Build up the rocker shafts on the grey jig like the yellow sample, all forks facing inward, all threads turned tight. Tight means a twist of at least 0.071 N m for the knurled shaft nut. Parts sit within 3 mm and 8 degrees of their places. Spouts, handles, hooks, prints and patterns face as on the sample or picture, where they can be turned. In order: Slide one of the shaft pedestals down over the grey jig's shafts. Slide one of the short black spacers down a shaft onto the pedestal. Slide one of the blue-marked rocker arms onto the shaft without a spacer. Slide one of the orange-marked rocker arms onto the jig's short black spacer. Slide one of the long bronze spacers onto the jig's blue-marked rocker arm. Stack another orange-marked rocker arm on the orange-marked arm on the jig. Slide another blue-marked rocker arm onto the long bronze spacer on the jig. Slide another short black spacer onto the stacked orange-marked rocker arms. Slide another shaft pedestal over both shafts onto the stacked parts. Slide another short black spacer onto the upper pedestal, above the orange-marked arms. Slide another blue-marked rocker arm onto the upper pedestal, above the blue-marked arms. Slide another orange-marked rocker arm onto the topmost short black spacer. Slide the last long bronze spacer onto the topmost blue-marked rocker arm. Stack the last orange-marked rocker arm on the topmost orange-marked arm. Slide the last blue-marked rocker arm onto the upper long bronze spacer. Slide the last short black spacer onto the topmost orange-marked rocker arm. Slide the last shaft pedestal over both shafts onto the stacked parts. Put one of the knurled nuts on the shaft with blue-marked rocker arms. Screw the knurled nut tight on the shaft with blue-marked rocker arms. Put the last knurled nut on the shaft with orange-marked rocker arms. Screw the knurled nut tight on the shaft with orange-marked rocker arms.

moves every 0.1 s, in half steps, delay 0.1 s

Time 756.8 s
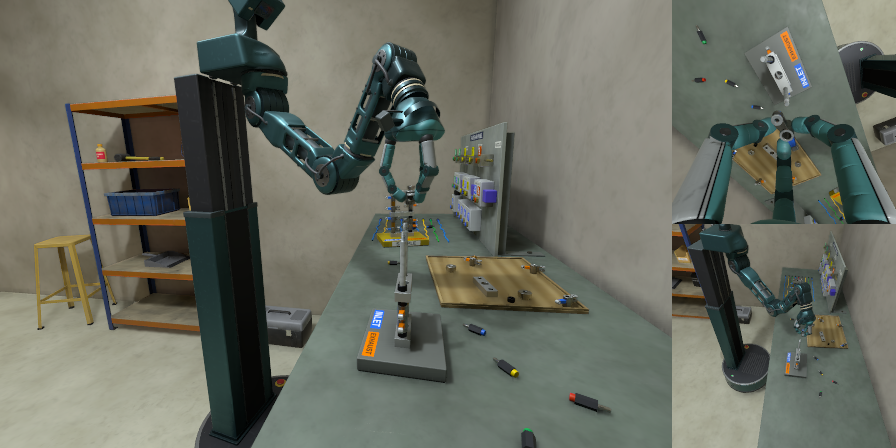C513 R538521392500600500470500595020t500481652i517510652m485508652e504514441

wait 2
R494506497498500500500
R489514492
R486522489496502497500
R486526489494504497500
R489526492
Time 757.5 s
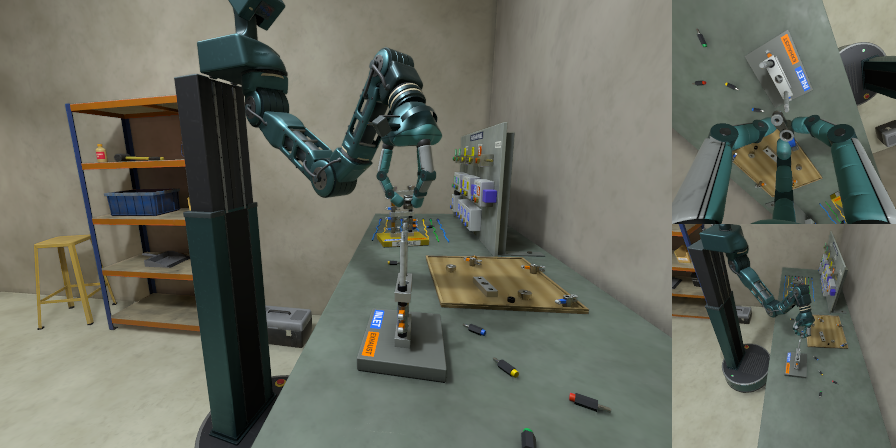C513 R536524391501600498471502596020t500481652i517510652m485508652e502516441

R497522495
R500512500
hold
R500500500
hold
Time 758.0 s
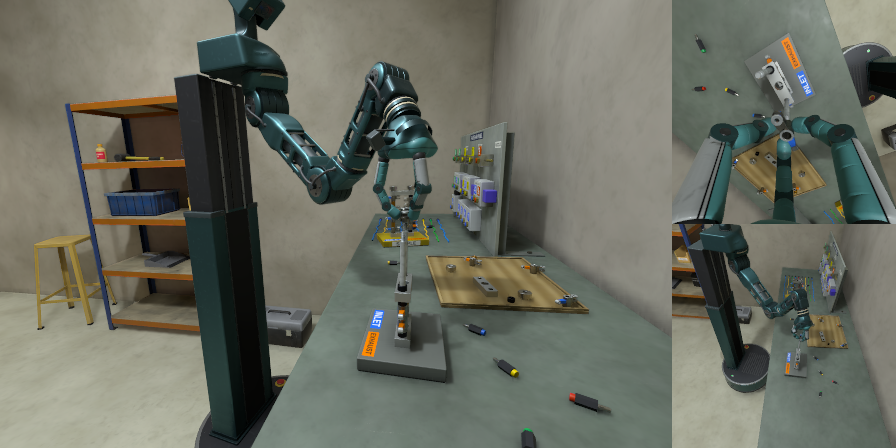C513 R535529389502600497472503596020t500481652i517510652m485508652e500520442

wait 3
R500502500
R500506500
R500512500
R502514500
R502516500
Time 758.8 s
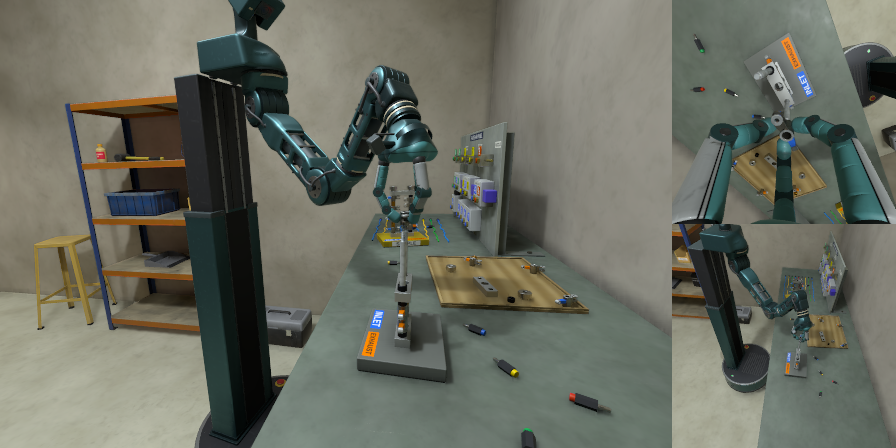C513 R535531389502600497472503596020t500481652i517510652m485508652e499521443

R500516500498500500500
R500514500
R500512502
hold
hold
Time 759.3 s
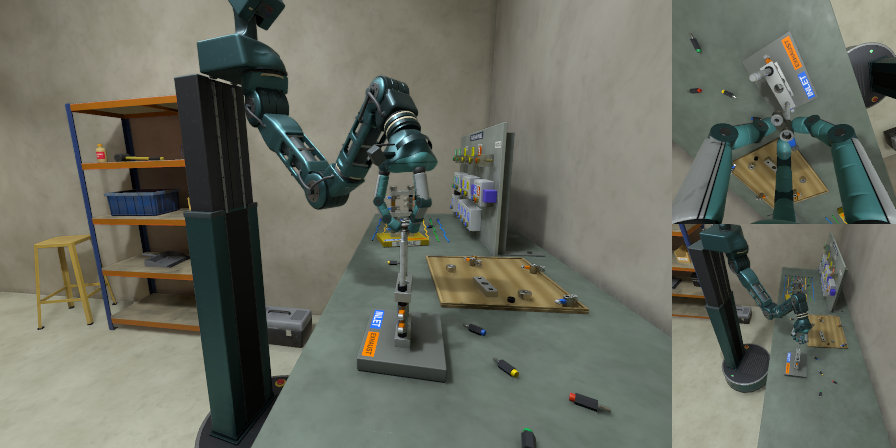C513 R535535389502600496472504596020t500481652i517510652m485508652e498523445

hold
R500514500
R500530500
R500544500
R500552500
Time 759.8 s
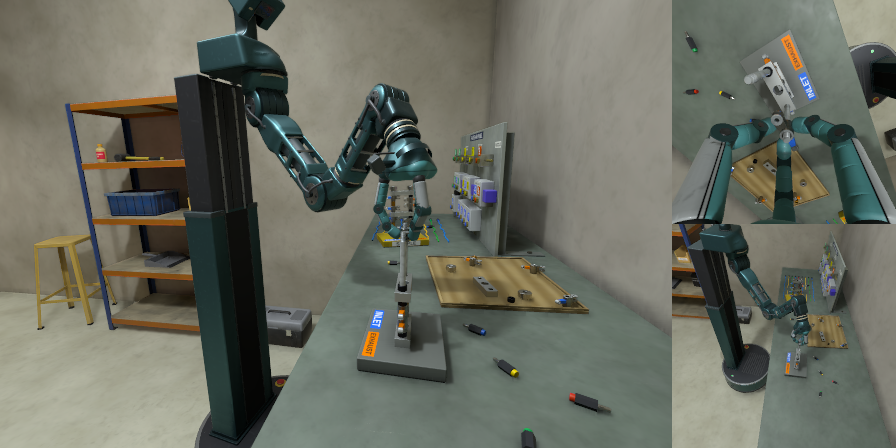C513 R535539389502600496472504596020t500481652i517510652m485508652e497525446

R500554500
R500550500
R500540502
R500532502
R500522500
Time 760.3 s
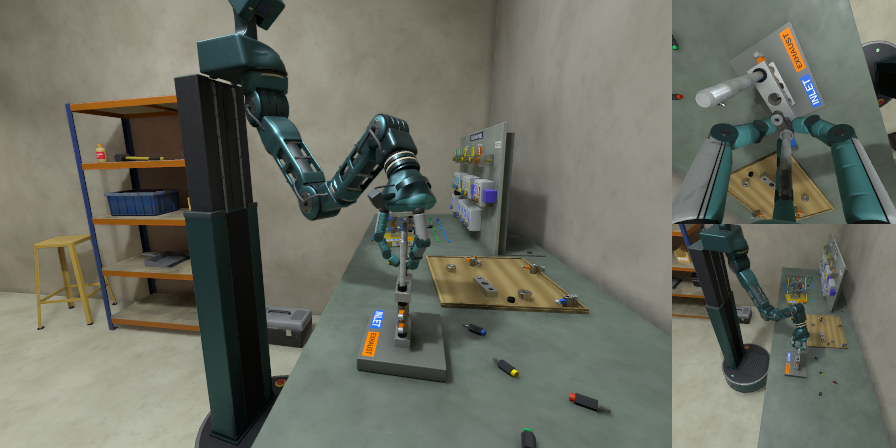C513 R535552389502600496472504596020t500481652i517510652m485508652e494531450

R500512500
R500504500
hold
hold
Rt500499500i498499499m500500499
Rt500495501i503502500m495503500
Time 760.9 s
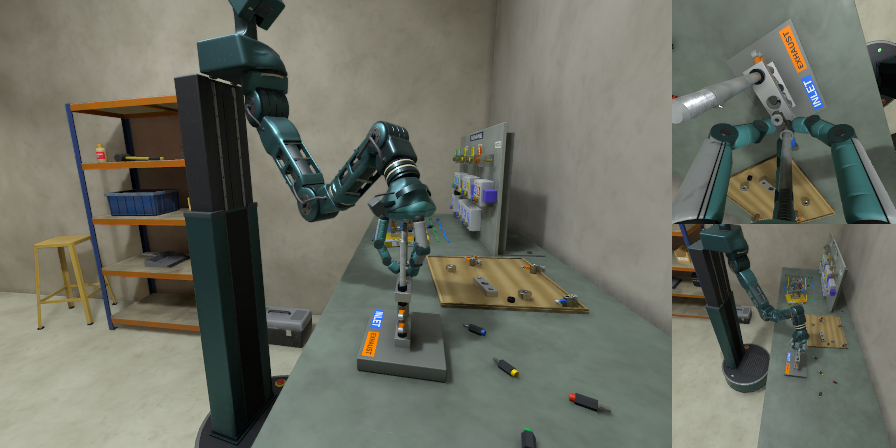C513 R535554389502600496472504596020t500481652i517510652m485508652e493532451

Rt500490500i508505500m490506500
Rt500489501i509505501m489506501
Ri507504500
hold
Rt500499500
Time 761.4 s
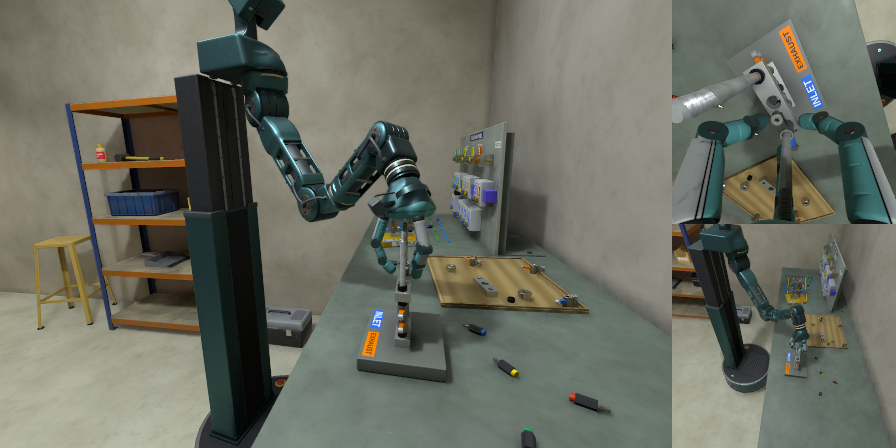C513 R535554389502600496472504596043t500470653i525515653m475515652e493532451

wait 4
R500498500
R500486500
R500468500
R500444500
R500418500
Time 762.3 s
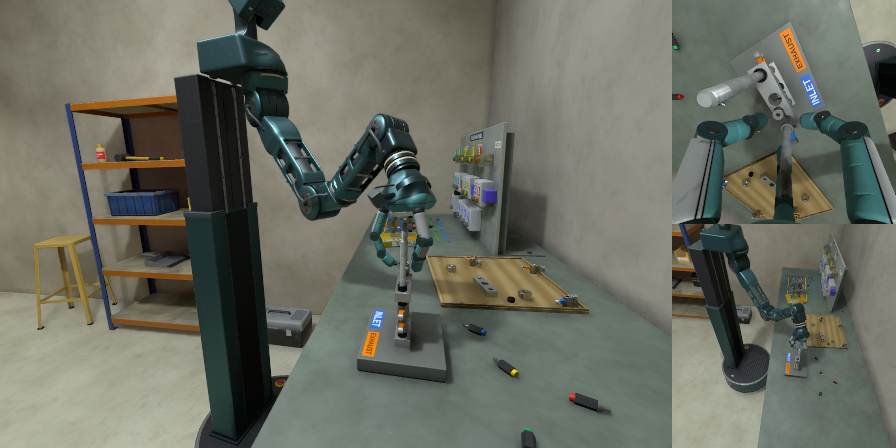C513 R535549389502600496472504596044t500469653i526515652m474515653e494531450

R502400502502502498500
R505394505503506496500
R522412514506518487500
R546448529513536474500
R559482535516550466500
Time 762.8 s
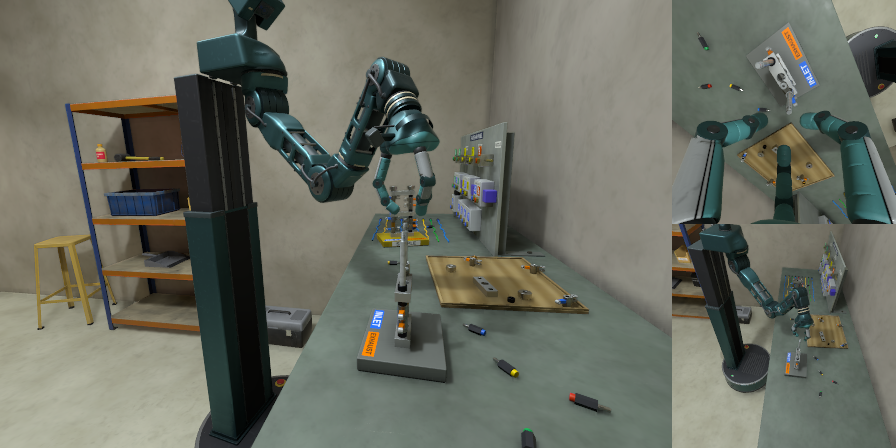C513 R539525392509600499482503598044t500469653i526515652m474515653e501519442

R563504532519554465500
R563518524520556467500
R560532515520558469500
R559540509521558473500
R558542507521560475500
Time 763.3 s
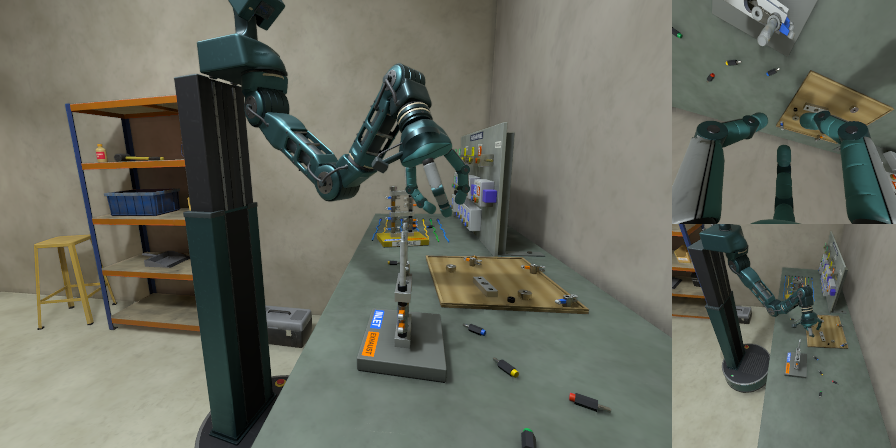C513 R556529398540592503532483593044t500469653i526515652m474515653e505519446

R558542507520562477500
R556544504520562479500
R557544502522562480500
R557542502522562480500
R557538502522562482500
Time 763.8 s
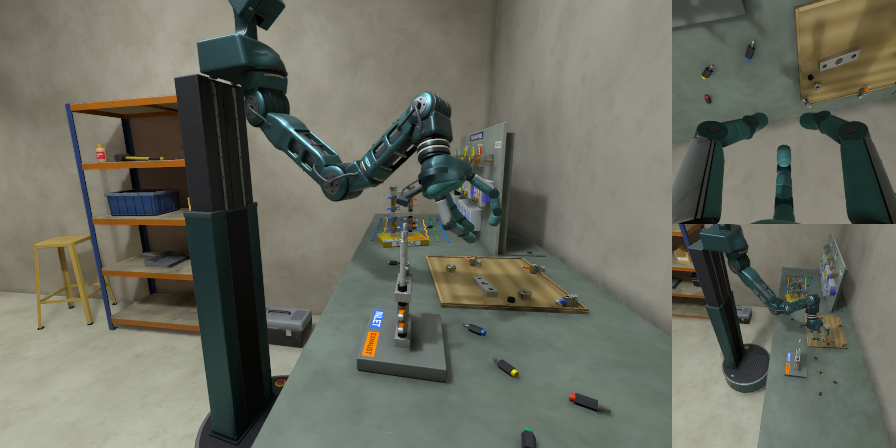C513 R574542400557581491573454551044t500469653i526515652m474515653e509519451

R553532502524562482500
R550524505524560482500
R547514509524560482500
R545506512526562482500
R540496513528562483500
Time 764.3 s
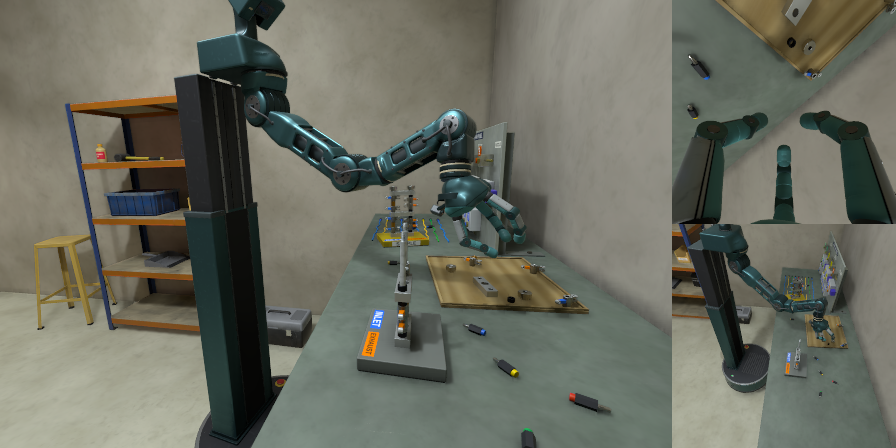C513 R586547401560576476578438500044t500469653i526515652m474515653e514514452

R538488515528560483500
R535480519526560482500
R531470520528560483500
R526462523530560483500
R524454525530558483500
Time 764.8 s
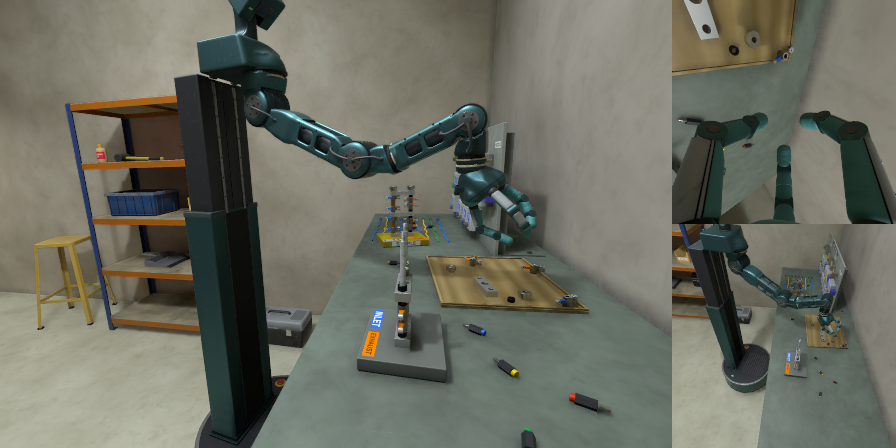C513 R596542405554575462551435444044t500469653i526515652m474515653e520506452

R520446526529558485500
R515440527529560485500
R515436529527560485500
R513444527525554484500
R512452523523546486500
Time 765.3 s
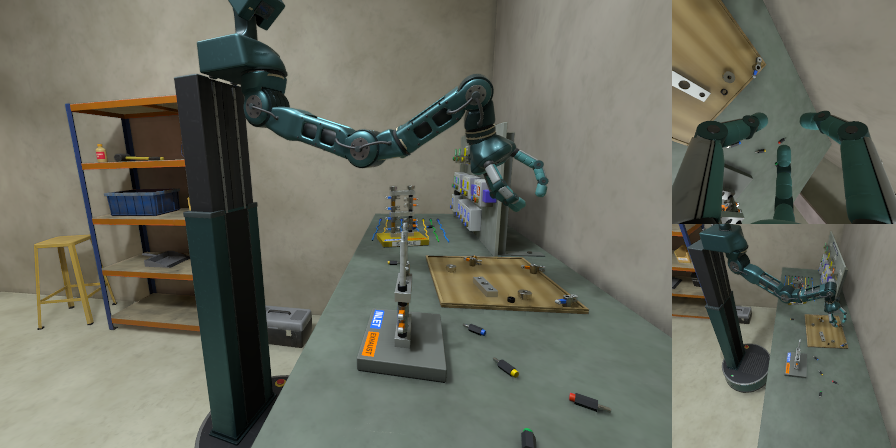C513 R601527413542579455501450413044t500469653i526515652m474515653e524500454

R507470516516532491500
R503488507
hold
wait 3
R498500500
hold
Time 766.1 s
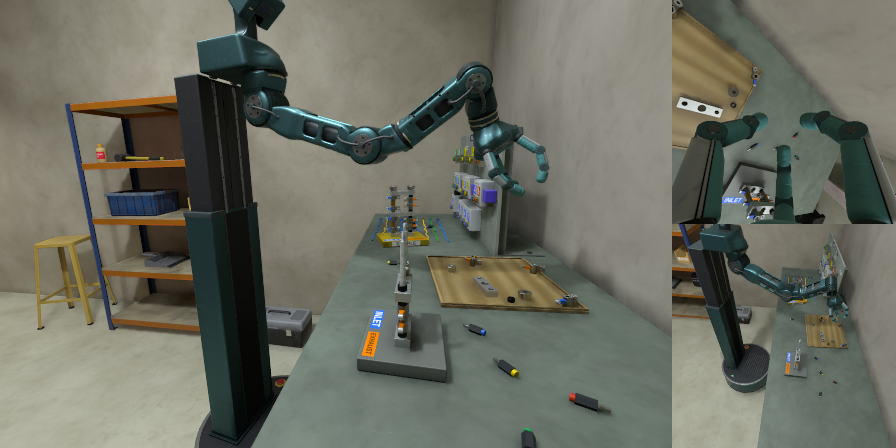C513 R602522416538581455482459411044t500469653i526515652m474515653e526498455

hold
hold
B500500505
B500500519
B500500538
R503500505 B500500550
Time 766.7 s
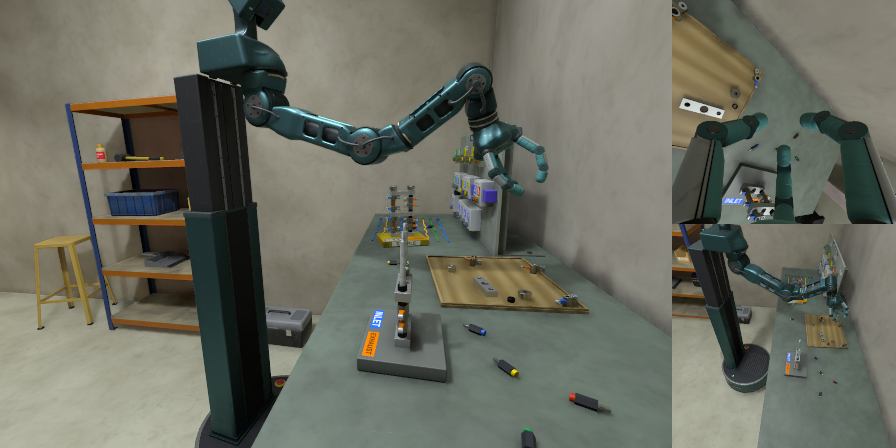C513 R603522419539581456484459410044t500469653i526515652m474515653e527498456

B500500551
B500500540
B500500522
R497500493 B505500506
R496500491 B518500499
